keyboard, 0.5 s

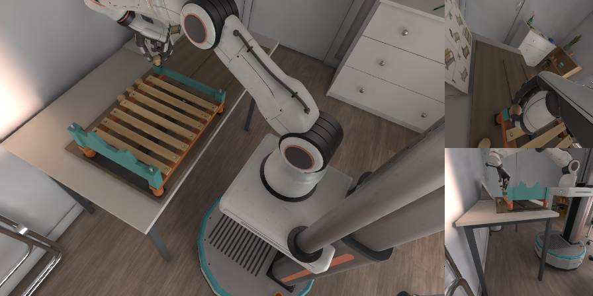R -207 679 846, -1 100 0, 92 1 40, 25, tips 20 43 177, 33 88 177, 9 89 178, -14 58 82, -31 58 74. Base. Camera 1617, 7 84 54, 100 -8 0

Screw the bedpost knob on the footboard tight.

> q20 z8 thumb -1 -7 1 index 0 5 0 middle 0 5 1 ring 0 0 1
